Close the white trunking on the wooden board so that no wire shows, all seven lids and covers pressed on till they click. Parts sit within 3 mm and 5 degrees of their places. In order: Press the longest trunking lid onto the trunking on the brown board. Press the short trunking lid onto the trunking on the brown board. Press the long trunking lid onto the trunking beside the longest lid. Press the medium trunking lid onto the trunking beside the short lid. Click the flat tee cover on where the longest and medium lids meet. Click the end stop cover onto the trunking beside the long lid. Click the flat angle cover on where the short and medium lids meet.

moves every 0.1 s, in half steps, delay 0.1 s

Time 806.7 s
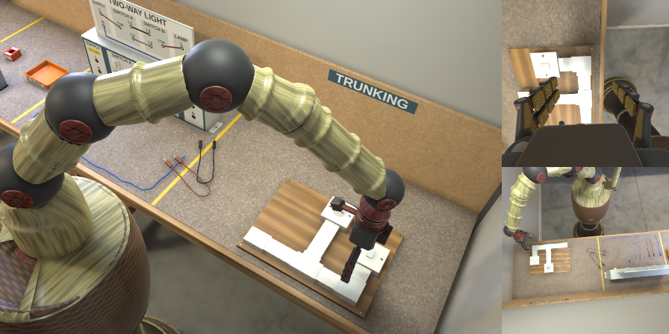C549 R570746389501600500446500416110e489608388

hold
hold
hold
hold
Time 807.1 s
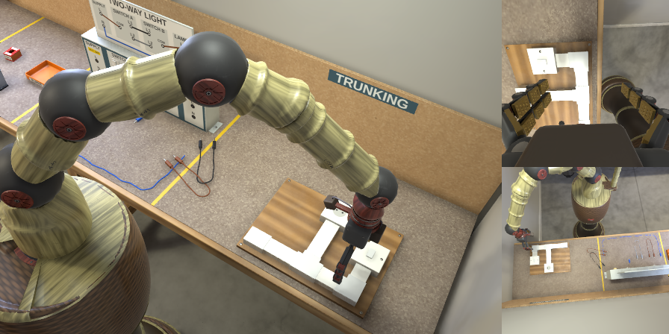C549 R567745389500600500446500416132e487607389

hold
R494496499
R494496499
hold
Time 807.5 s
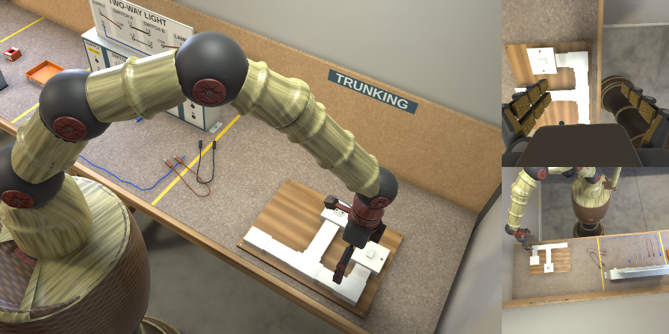C549 R567745389500600500446500416132e487607389

hold
hold
hold
hold
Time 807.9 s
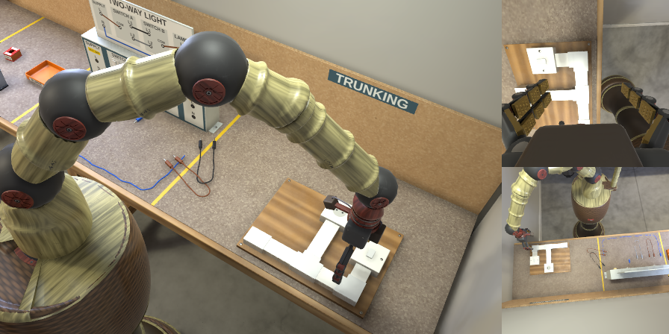C549 R567745389500600500446500416132e487607388

hold
hold
hold
hold
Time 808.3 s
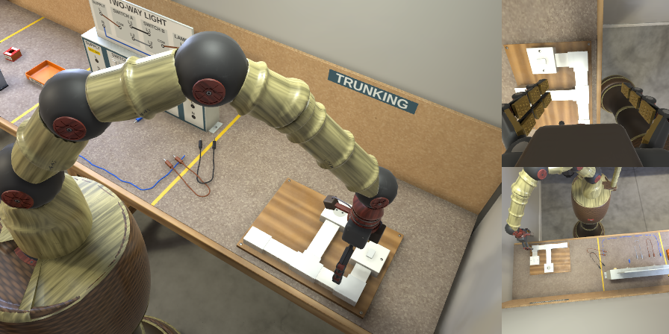C549 R567745389500600500446500416132e487607388

done
